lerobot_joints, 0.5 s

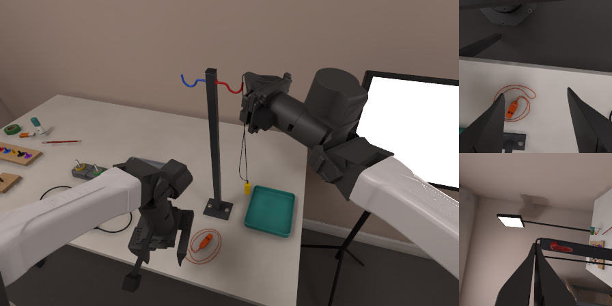R joints 34 3 90 -11 72 -88, 495 2 502, 62 78 13, 9 9 -99, 1. L joints 26 0 111 67 91 27, 268 180 147, 3 1 -100, -1 100 1, 75. Head 5 42. Camera 37 7 713, 74 6 -68, 8 -100 0
{"right_j1.pos": 33.7, "right_j2.pos": 3.0, "right_j3.pos": 90.2, "right_j4.pos": -11.0, "right_j5.pos": 72.2, "right_j6.pos": -88.3, "right_grip.pos": 2, "left_j1.pos": 26.0, "left_j2.pos": 0.4, "left_j3.pos": 110.5, "left_j4.pos": 67.5, "left_j5.pos": 91.1, "left_j6.pos": 26.8, "left_grip.pos": 100, "pan.pos": 4.7, "tilt.pos": 42.5}

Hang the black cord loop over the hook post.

{"right_j1.pos": 37.1, "right_j2.pos": 4.9, "right_j3.pos": 90.3, "right_j4.pos": -12.5, "right_j5.pos": 75.5, "right_j6.pos": -89.0, "right_grip.pos": 0, "left_j1.pos": 26.0, "left_j2.pos": 0.4, "left_j3.pos": 110.5, "left_j4.pos": 67.5, "left_j5.pos": 91.1, "left_j6.pos": 26.8, "left_grip.pos": 100, "pan.pos": 4.6, "tilt.pos": 42.5}
